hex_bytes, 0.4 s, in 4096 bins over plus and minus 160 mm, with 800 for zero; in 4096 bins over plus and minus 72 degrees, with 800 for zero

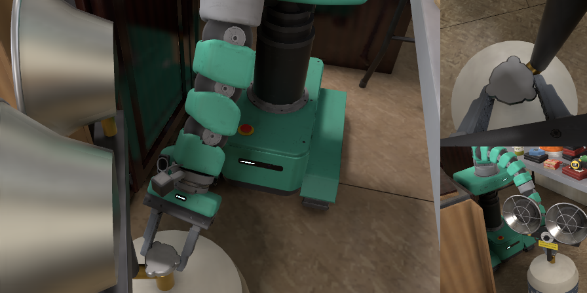R -85 606 358, -32 76 -56, -93 -13 35, 53. Camera 1067, 1 71 71, 100 -1 0

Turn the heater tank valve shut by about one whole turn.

81E7E98056E27CC9549AA
